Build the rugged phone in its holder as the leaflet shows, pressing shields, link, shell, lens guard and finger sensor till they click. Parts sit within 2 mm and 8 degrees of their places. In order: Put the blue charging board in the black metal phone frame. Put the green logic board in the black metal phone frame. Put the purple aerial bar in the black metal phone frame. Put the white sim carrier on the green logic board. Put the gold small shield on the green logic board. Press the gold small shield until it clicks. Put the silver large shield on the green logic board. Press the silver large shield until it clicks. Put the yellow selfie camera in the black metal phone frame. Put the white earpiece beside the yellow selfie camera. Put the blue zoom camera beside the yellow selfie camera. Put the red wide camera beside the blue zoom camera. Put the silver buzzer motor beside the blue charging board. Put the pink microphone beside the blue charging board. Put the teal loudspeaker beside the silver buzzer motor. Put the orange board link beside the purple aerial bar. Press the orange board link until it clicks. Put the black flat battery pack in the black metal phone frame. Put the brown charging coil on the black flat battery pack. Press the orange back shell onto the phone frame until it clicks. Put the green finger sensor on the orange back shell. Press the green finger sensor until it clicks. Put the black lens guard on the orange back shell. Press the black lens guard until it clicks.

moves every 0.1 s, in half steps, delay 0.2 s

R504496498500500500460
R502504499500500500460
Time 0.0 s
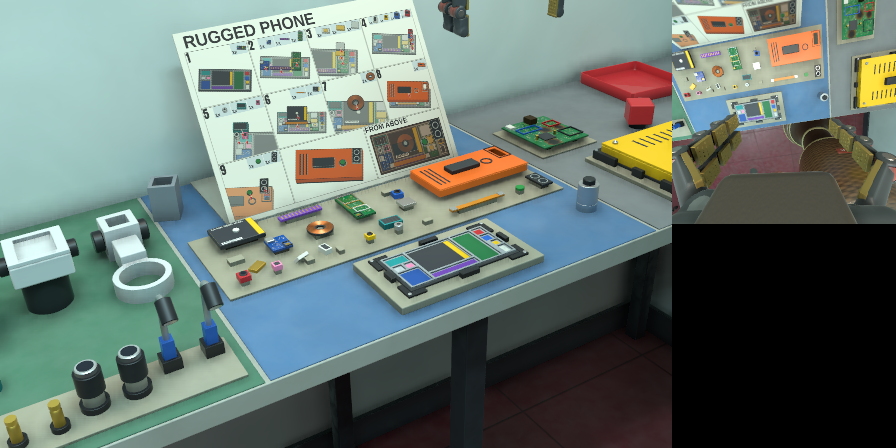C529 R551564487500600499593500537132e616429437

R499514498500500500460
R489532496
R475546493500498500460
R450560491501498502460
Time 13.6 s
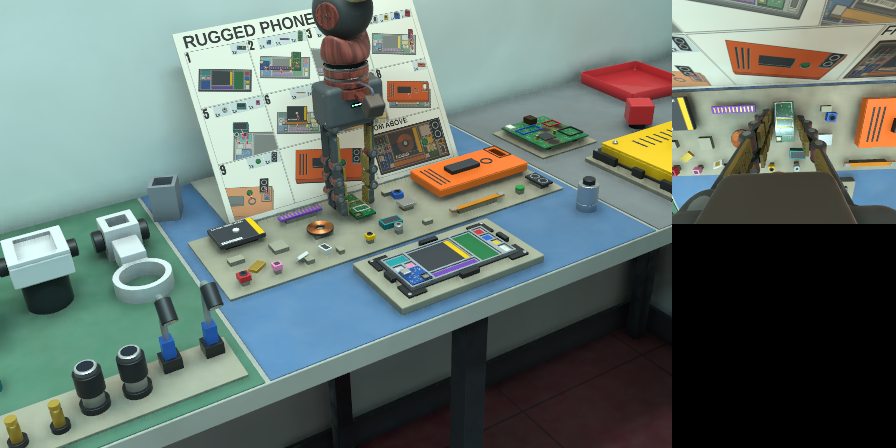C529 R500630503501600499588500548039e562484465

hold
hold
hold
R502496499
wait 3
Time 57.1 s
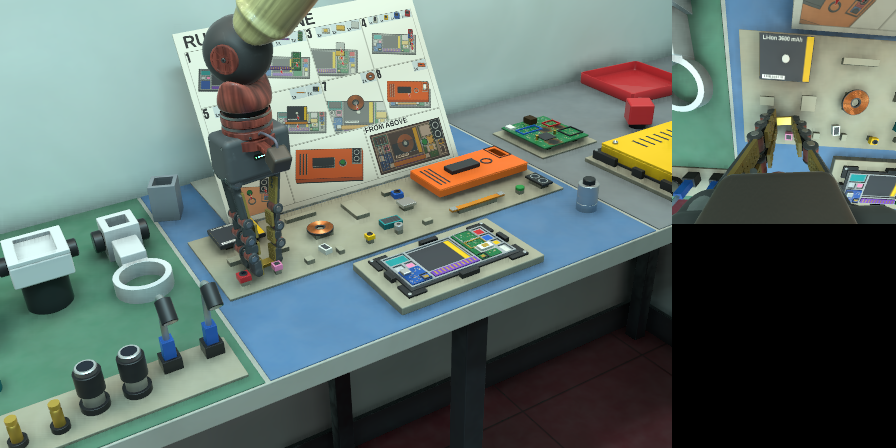C529 R468632466500600499583500555024e546493444

hold
hold
R502496499500500500507
hold
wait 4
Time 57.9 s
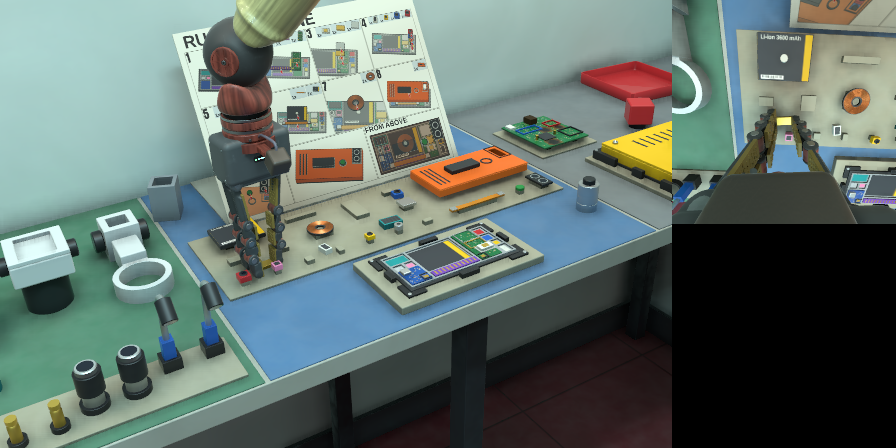C529 R468632466500600499583500555024e546493444

hold
hold
R502496499
R501496502
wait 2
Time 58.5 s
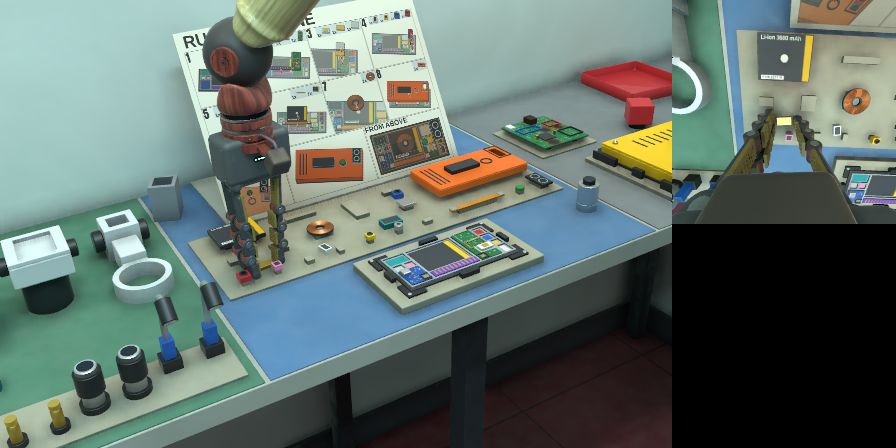C529 R468632466500600499583500555031e546493444

hold
R502496499500500500491
hold
hold
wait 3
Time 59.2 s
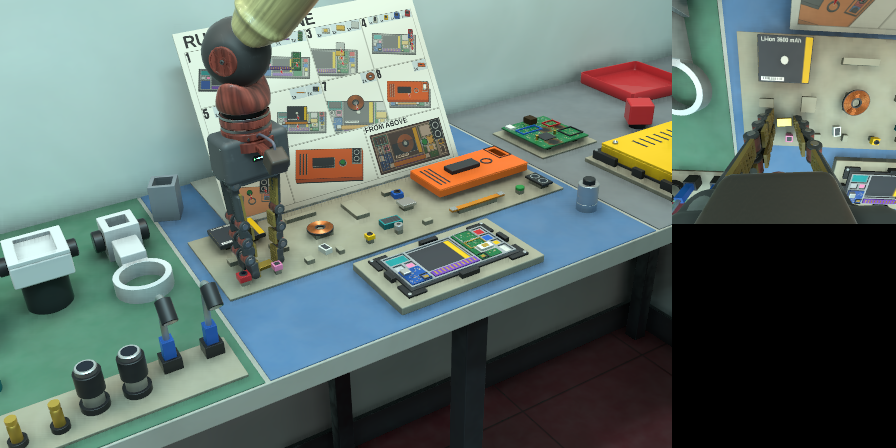C529 R468632467501600499583500555027e545494444

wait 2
R504488498
R508478499
R521466497501502502500
R539462498
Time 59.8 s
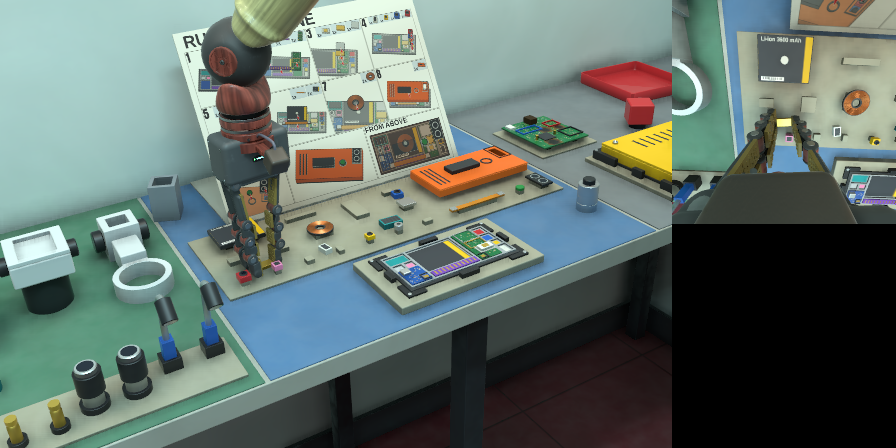C529 R468631467501600499583500555024e546492444

R562464501500502500500
R582474503499502498500
R599484502499504498500
R603486501
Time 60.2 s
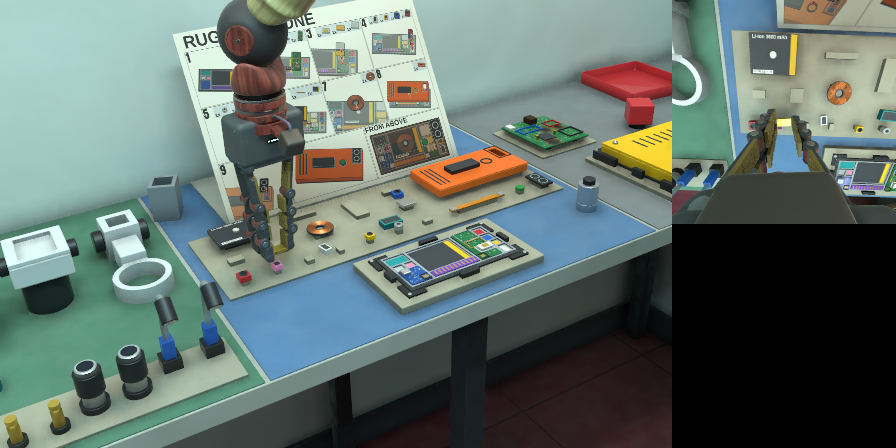C529 R477625467500600499584500554024e552481444

R605490500499504498500
R606492502499504498500
R607496501499504498500
R606496502499504498500
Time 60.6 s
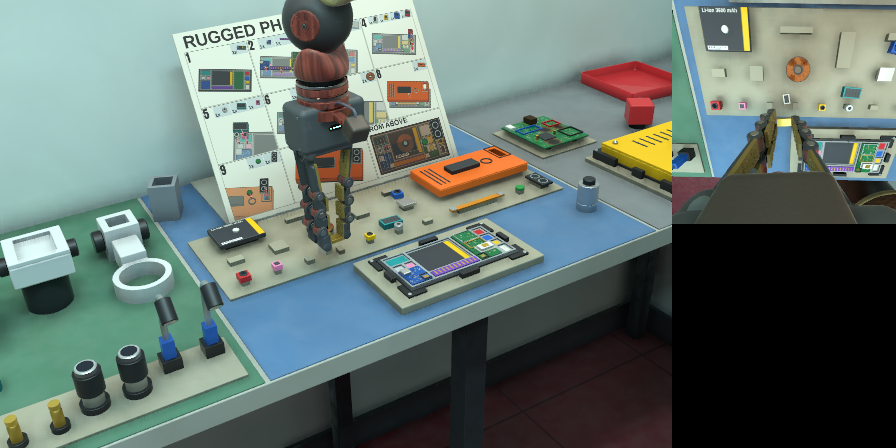C529 R497623467500600499585501552024e561470446

R606498502
R606498502499504498500
R603500501
R596502500499504498500
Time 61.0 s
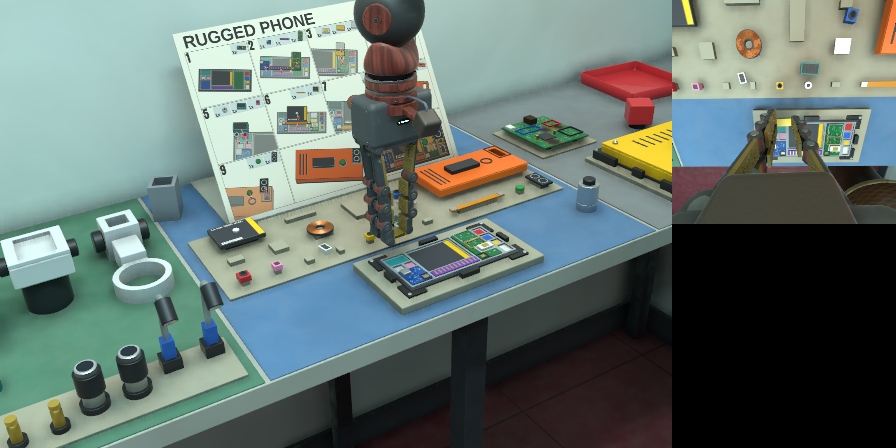C529 R518623468500600498587501550024e570463448

R585506500
R565508500
R541510499
R522512499
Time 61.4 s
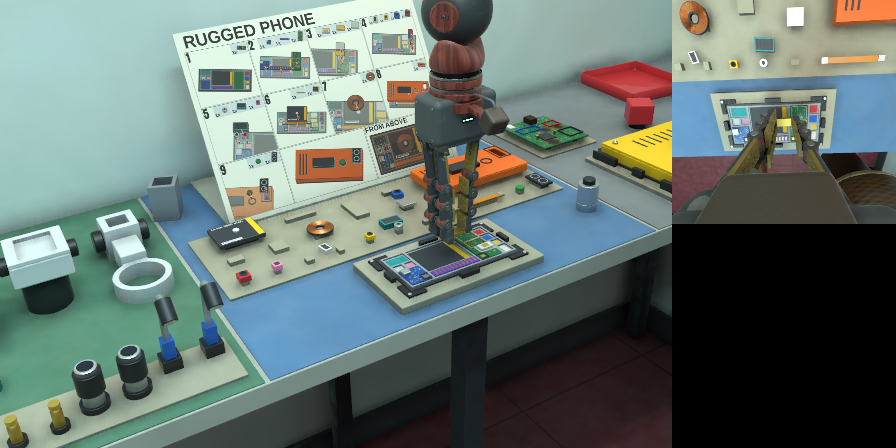C529 R536624468500600498588501548024e576459450

hold
R504502500500502500500
R502496499
hold
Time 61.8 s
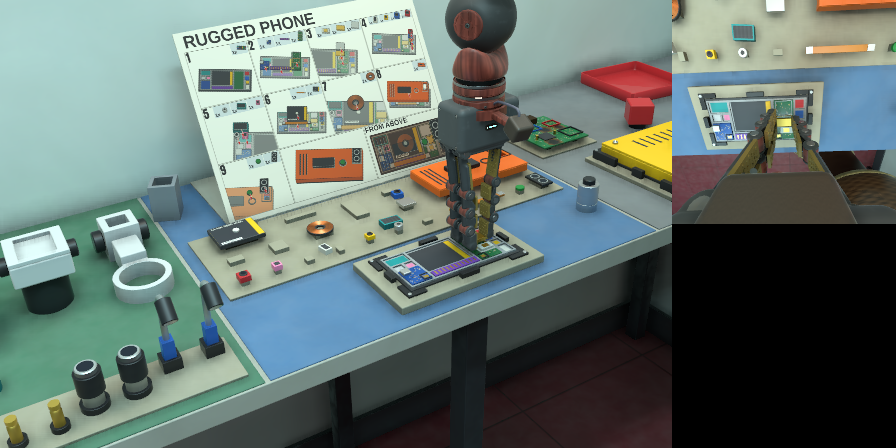C529 R540627468501600498588500548024e576460451

hold
R502498499502498499500
R502500499
hold
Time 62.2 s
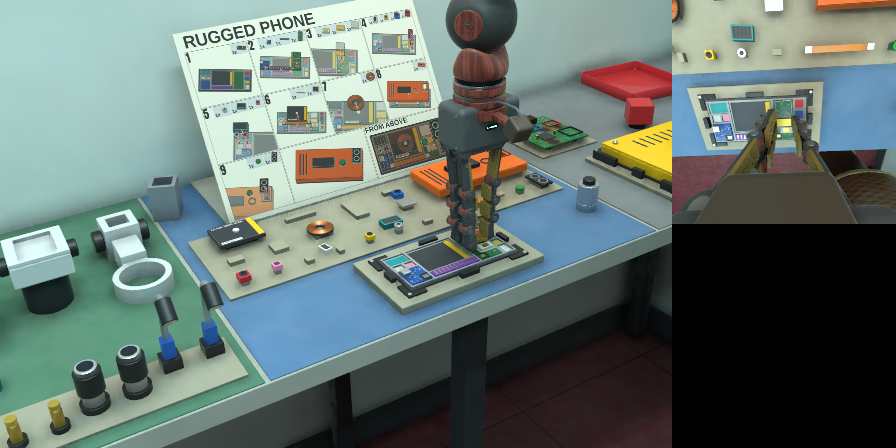C529 R540627468501600498588500547024e576460451

R502500499
R502500499
R504500498
hold
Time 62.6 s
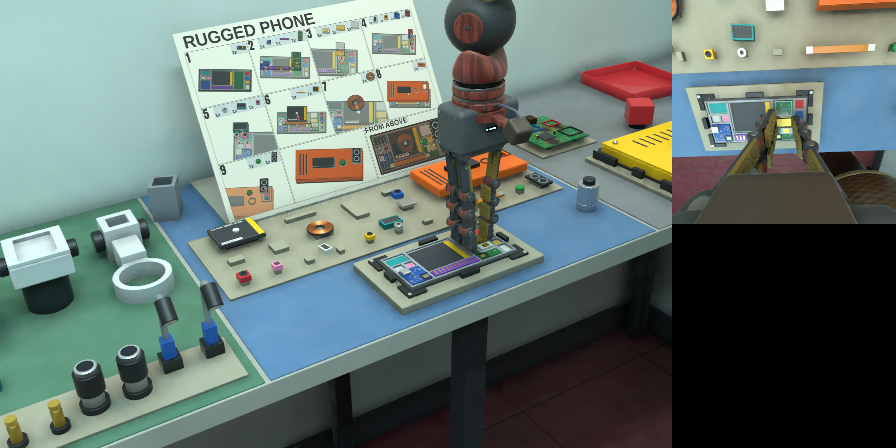C529 R540627468501600499588500548024e575461451

hold
R502498499
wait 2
R502496499
R502494499
hold
R502496499
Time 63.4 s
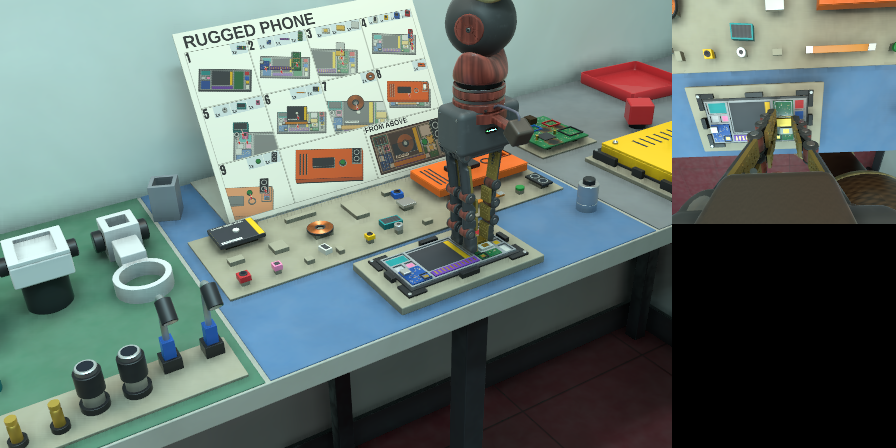C529 R540627468501600499588500548024e575461451

R502500499
hold
hold
hold
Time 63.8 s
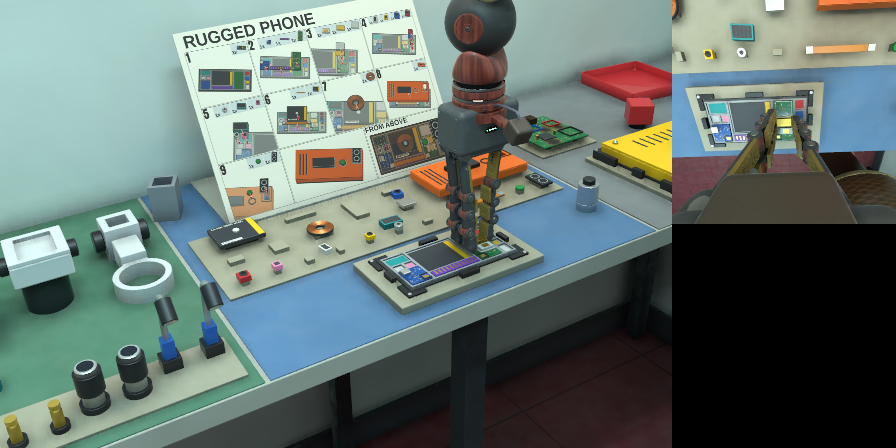C529 R540627468501600499588500548024e575461451

hold
hold
hold
hold
hold
R502498499500500500505
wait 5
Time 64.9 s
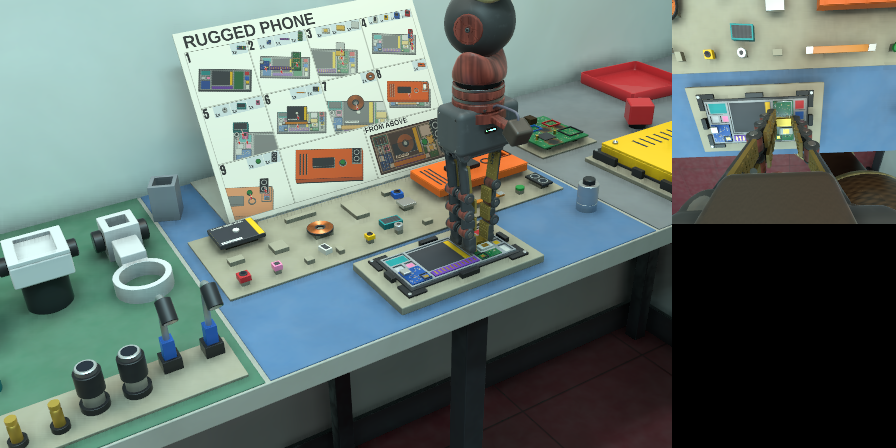C529 R540627468501600499588500548029e575461451

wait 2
R504488498500500500471
R504482498
R501484497501500502500
Re489496500
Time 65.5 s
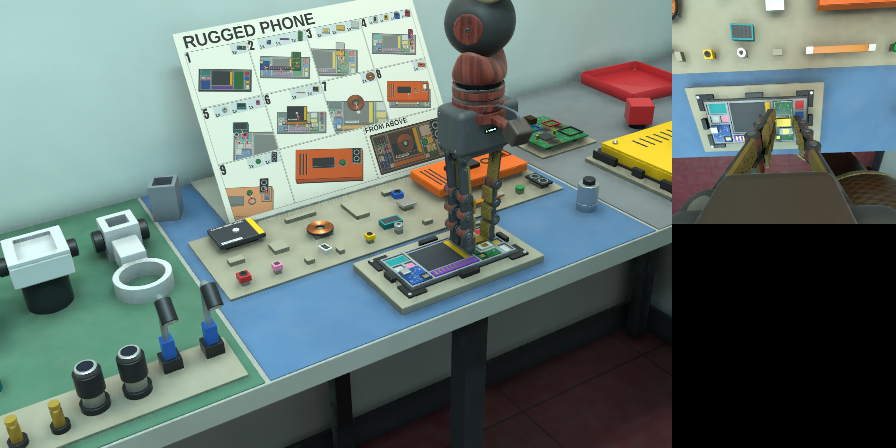C529 R540627468501600499588500548029e576460450

R501498497503500501500
hold
hold
R504496498
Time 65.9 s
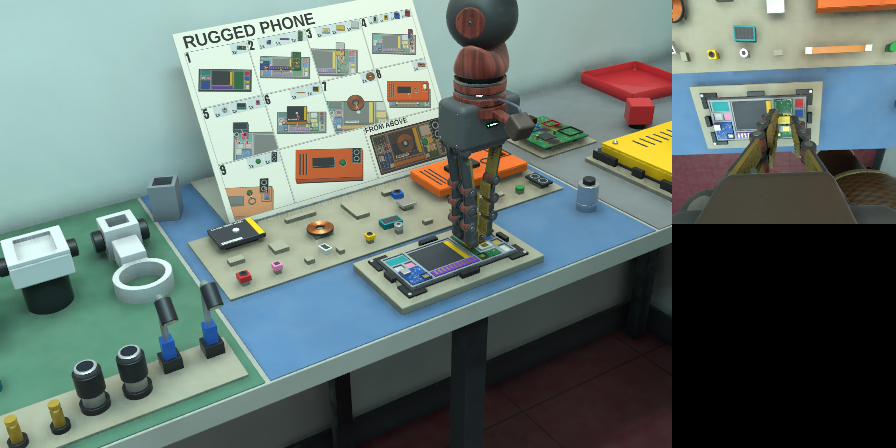C529 R540626468501600500588500548011e575459450

hold
hold
hold
R502500499
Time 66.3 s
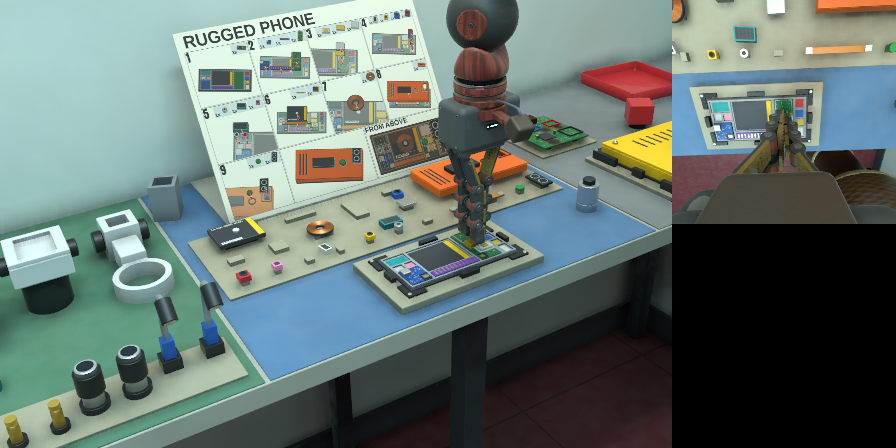C529 R540626468501600500588500548000e575459450

R502506499
R502510499
R502510499
R502508499
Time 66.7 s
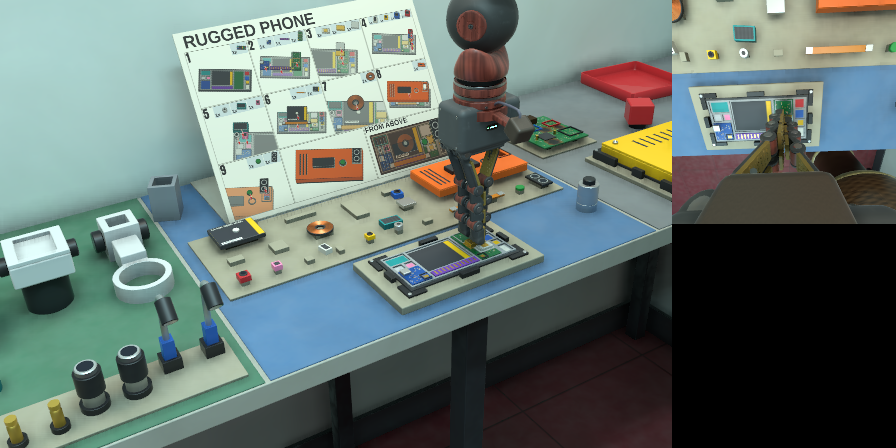C529 R540627468501600500588500548000e575460450

R502512499
R502512499
R502512499
hold
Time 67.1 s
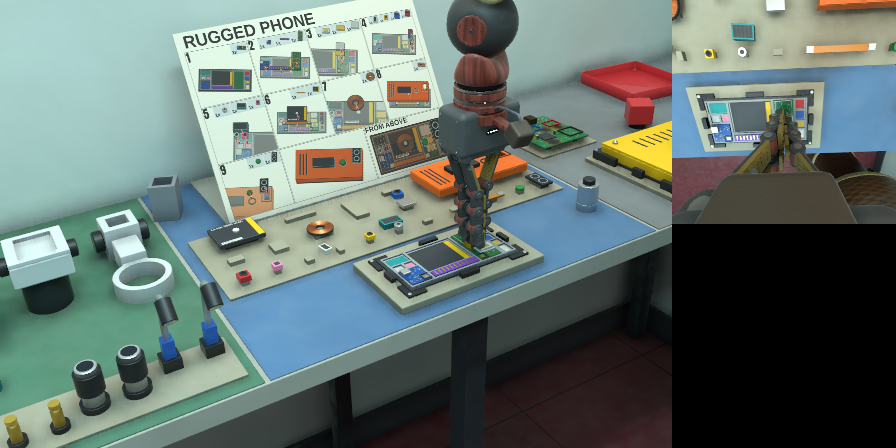C529 R540627468501600500588500548000e574461451

R502512499500500500500
hold
hold
R502506499
R504500498
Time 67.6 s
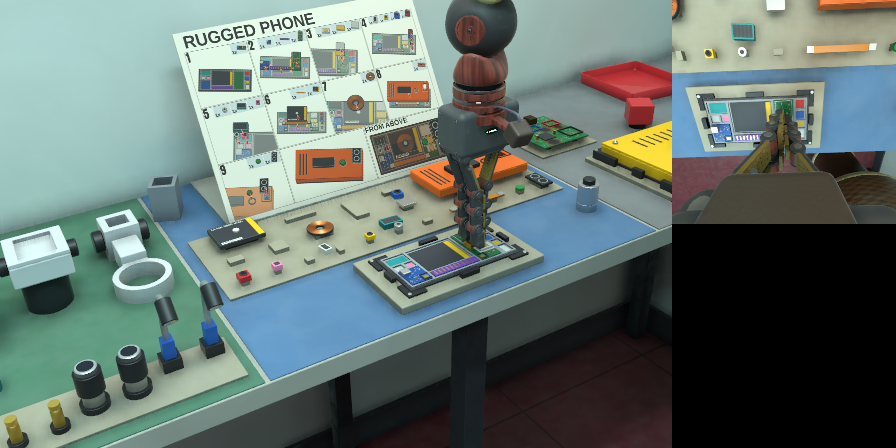C529 R540627468501600499588499548000e574461451

R504494498
R504490498
R504490498
hold
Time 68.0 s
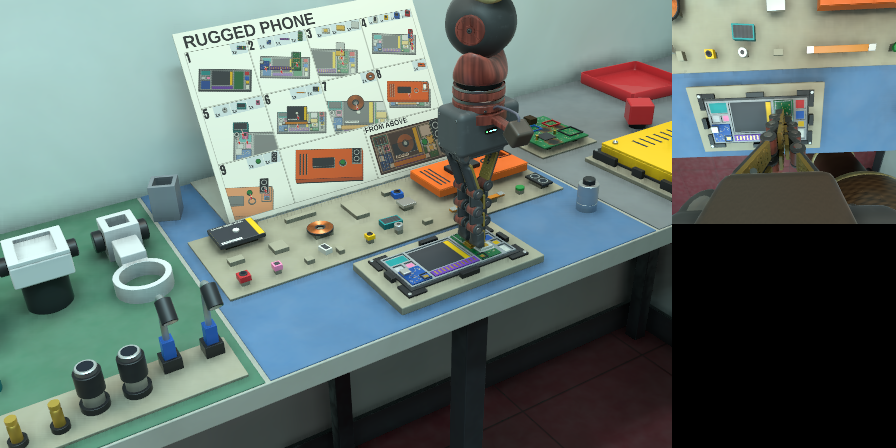C529 R540627468501600500588499548000e575460450

hold
R502496499
hold
R499494503500500500531
R497490508
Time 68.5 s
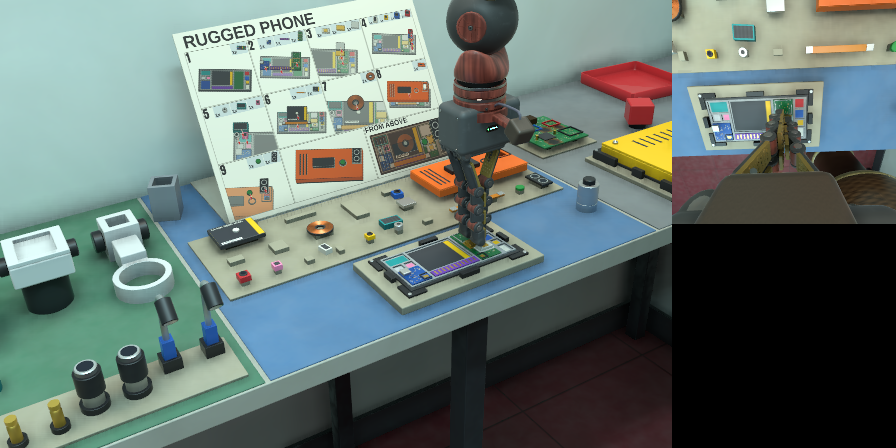C529 R540626468501600500588500548000e575460450

R491488519
R484488533
R474492551
R465494565
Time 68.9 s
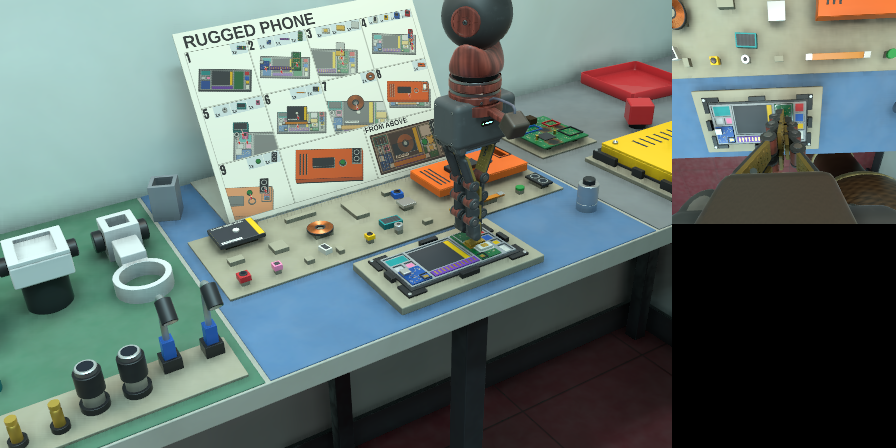C529 R538625472501600500588500548002e575460452

R457496578
R454496584
R454496584
R455496583
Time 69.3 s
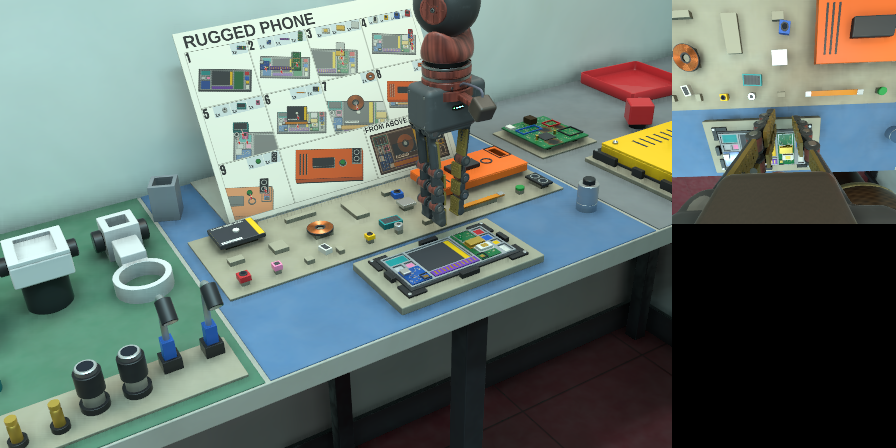C529 R529625486501600499588500548031e574464459

R460500574
R466502563
R477504543
R487504525
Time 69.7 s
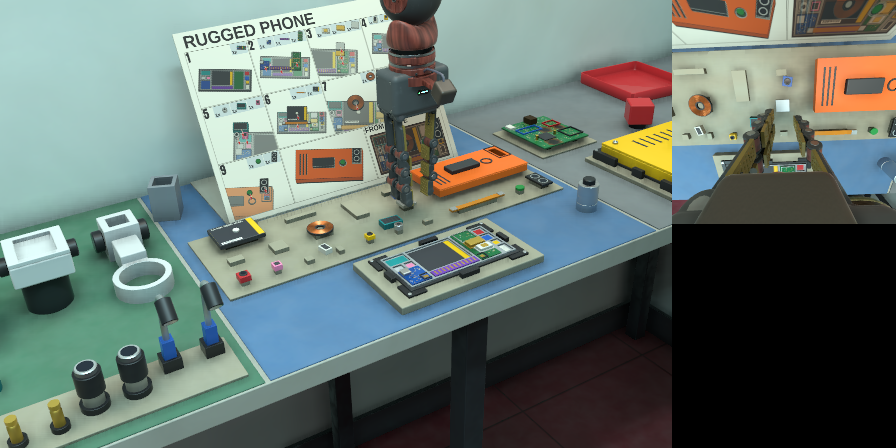C529 R521626502501600499588500548031e571471466

R498506510
R501502502
hold
hold
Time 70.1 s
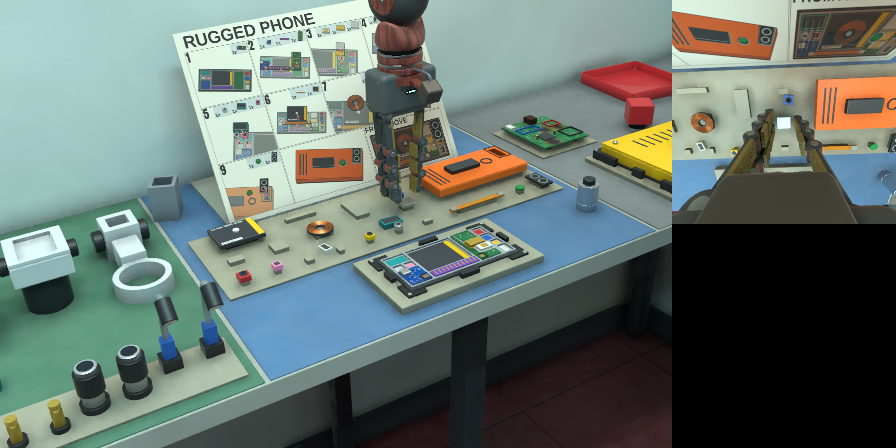C529 R519627505501600499588500548031e571474468

hold
R502502499
R501508497500502500500
R501510497
R502508499
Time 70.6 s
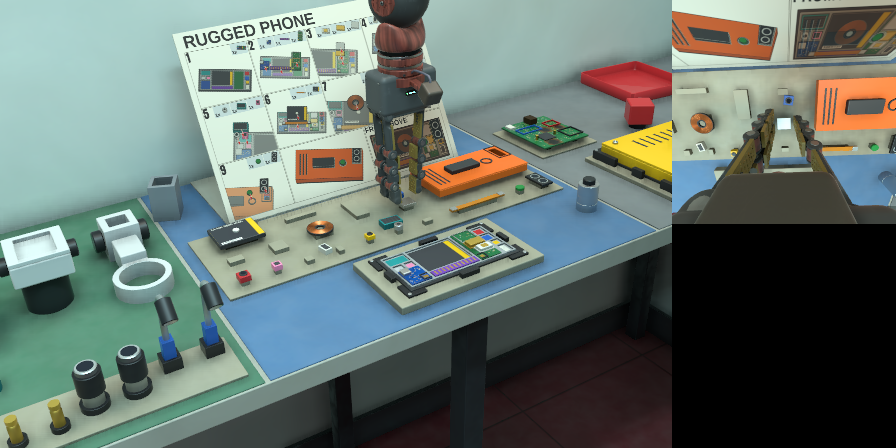C529 R519628505501600499588500548031e570474468

R502504499501500502500
R504502498
hold
hold
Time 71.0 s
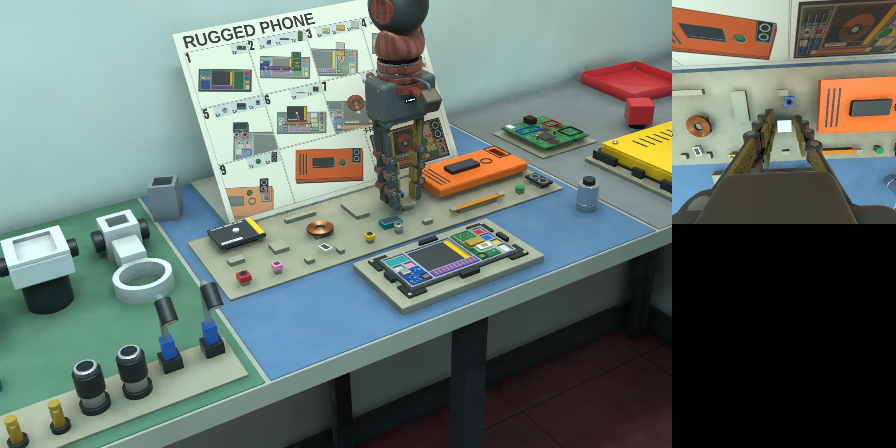C529 R518630505500600500588500547031e570476469

hold
R502496499500500500491
hold
hold
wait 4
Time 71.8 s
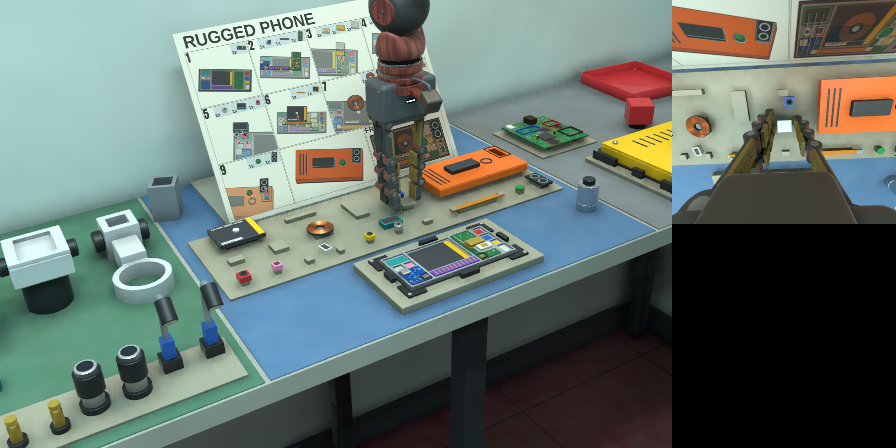C529 R518630505501600500588500547027e570476469

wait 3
R504488498
R506478493
R515470478
R525470458501500502500
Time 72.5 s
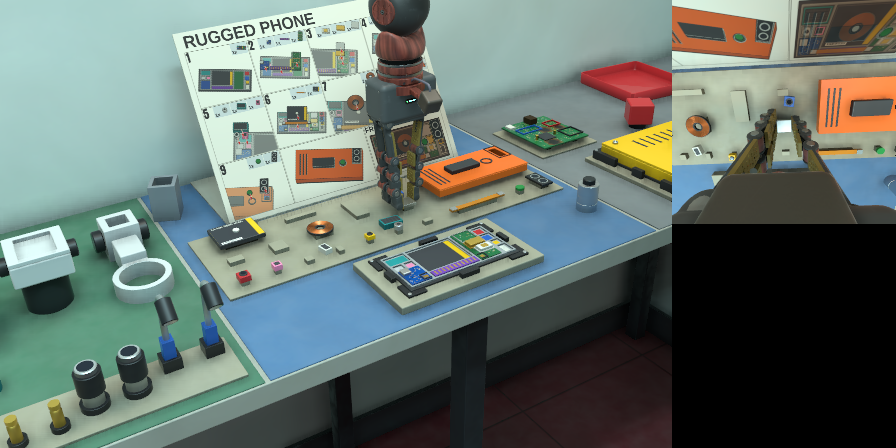C529 R519629505501600500588500547024e570474468

R539476435
R547484418499500503500
R556492408499500503500
R555496411500500504500
